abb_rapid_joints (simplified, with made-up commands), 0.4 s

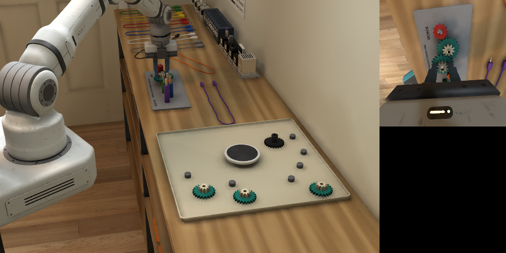R joints -27 63 62 0 55 147, 683 319 48, 0 1 -100, 86 -51 0, 27. Torso joints 580. Base. Camera -367 -1116 837, 55 67 -49, 77 -64 -1
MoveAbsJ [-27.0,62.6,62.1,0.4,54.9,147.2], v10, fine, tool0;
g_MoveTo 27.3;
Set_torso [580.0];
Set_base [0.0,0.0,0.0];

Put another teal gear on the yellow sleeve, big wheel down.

MoveAbsJ [-27.0,62.7,62.0,0.4,55.0,147.1], v10, fine, tool0;
g_MoveTo 37.5;
